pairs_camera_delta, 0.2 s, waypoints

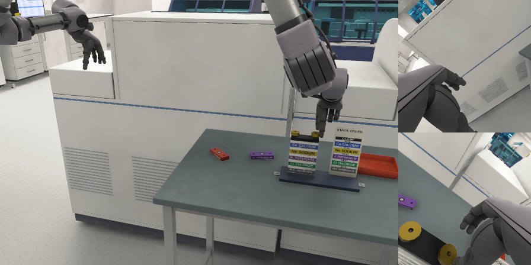R 412 -10 1201, 0 93 38, 30 -36 88, 49, tips 11 11 124, 23 75 125, 5 75 125, -11 40 66, -27 38 59. L -403 -264 1352, 1 92 38, -28 37 -89, 96, tips 15 12 123, 26 -105 124, 5 -106 125, -16 -106 122, -40 -102 103. Base. Camera 628, -1 -92 -38

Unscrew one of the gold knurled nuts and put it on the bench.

R: position x=-28 y=-7 z=+14 rotation rx=+0.4 ry=-0.7 rz=-0.4 grip=-13 thumb thumb_x=+5 thumb_y=+13 thumb_z=-1 index index_x=+0 index_y=-1 index_z=+0 middle middle_x=+0 middle_y=+0 middle_z=+0 ring ring_x=+0 ring_y=+0 ring_z=-1 little little_x=+0 little_y=+0 little_z=+0 | L: position x=+0 y=-1 z=+0 | base forward=+0 left=+0 turn_left=+0.0
